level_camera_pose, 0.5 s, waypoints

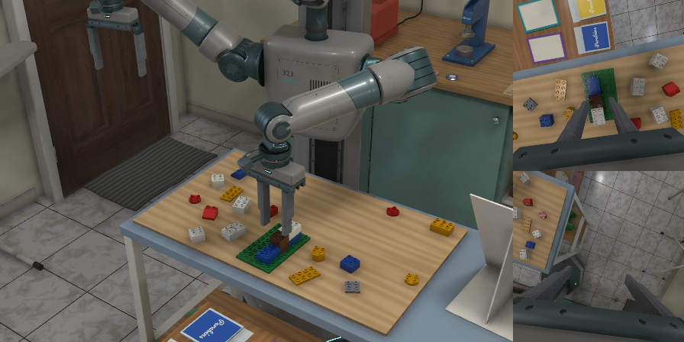R -392 739 1778, 0 100 0, -91 0 41, 128. L 16 927 1295, -1 100 1, -77 -1 64, 50. Base. Camera 1009, -2 52 86, 100 3 0
R402685694500600500409500541128 L504732574499600501423499564050 B500500500

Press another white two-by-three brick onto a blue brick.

R402685695500600500409500541128 L482735587500600500434500575050
